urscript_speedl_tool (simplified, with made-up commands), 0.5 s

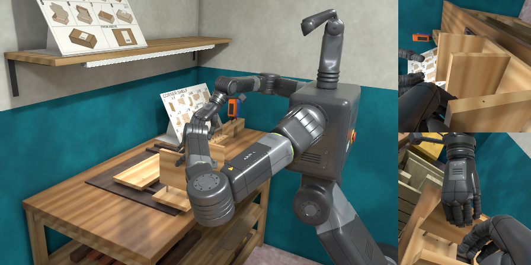R 37 457 1220, -8 99 -7, -70 -10 -71, 35, tips 14 22 124, 21 72 125, 5 72 125, -13 72 122, -28 74 109. L -48 513 1111, -58 75 32, -53 -5 -85, 11, tips 15 -33 124, 21 -59 125, 4 -59 125, -13 -59 121, -28 -56 109. Base. Camera 689, 1 34 94, 100 -3 0

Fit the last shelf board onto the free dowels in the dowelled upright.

right: speedl(in_tool([0.000, 0.000, 0.000, 0.00, 0.00, 0.00]), a=5)
right: rq_move(162)
right: set_thumb([0.000, 0.000, 0.000])
right: set_index([0.000, 0.000, 0.000])
right: set_middle([0.000, 0.000, 0.000])
right: set_ring([0.000, 0.000, 0.000])
right: set_little([0.000, 0.000, 0.000])
left: speedl(in_tool([0.022, -0.002, 0.023, -0.02, 0.00, -0.03]), a=5)
left: rq_move(255)
left: set_thumb([0.000, 0.000, 0.000])
left: set_index([0.000, 0.000, 0.000])
left: set_middle([0.000, 0.000, 0.000])
left: set_ring([0.000, 0.000, 0.000])
left: set_little([0.000, 0.000, 0.000])
set_base([0.000, 0.000, 0.000])
